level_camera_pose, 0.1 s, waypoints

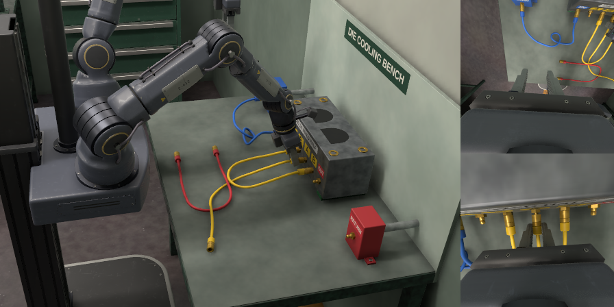R 227 977 1435, 30 95 7, 25 0 -97, 18. L 15 686 1722, 0 100 0, 24 0 -97, 40. Base. Camera 1034, 2 56 83, 100 -3 0
R557744609530595507525500403018 L504672681500600500524500403040 B500500500

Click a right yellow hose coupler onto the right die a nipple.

R560744610534594509524500403009 B501500500
